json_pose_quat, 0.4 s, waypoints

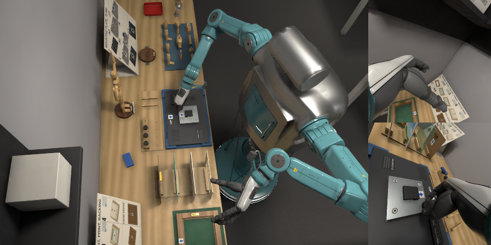R 360 -310 56, 1 0 -100, 86 51 1, 10, tips 13 29 124, 18 63 125, 6 45 69. L 510 309 608, 79 -37 -49, -37 -92 11, 96, tips 15 12 123, 21 -106 124, 4 -106 125. Base. Camera 705 472 1591, -19 -40 -90, -92 38 3
{"right": {"position": [0.360, -0.310, 0.056], "rotation": [0.004, 0.493, 0.870, 0.004], "gripper": 0.010, "thumb": [0.013, 0.029, 0.124], "index": [0.018, 0.063, 0.125], "middle": [0.006, 0.045, 0.069]}, "left": {"position": [0.510, 0.309, 0.608], "rotation": [0.141, 0.853, -0.135, 0.484], "gripper": 0.096, "thumb": [0.015, 0.012, 0.123], "index": [0.021, -0.106, 0.124], "middle": [0.004, -0.106, 0.125]}, "base": [0.000, 0.000, 0.000]}

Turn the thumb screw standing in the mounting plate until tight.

{"right": {"position": [0.360, -0.310, 0.057], "rotation": [-0.002, 0.495, 0.869, -0.001], "gripper": 0.016, "thumb": [0.017, 0.025, 0.124], "index": [0.015, 0.068, 0.125]}, "left": {"position": [0.509, 0.309, 0.609], "rotation": [0.141, 0.854, -0.135, 0.483]}}
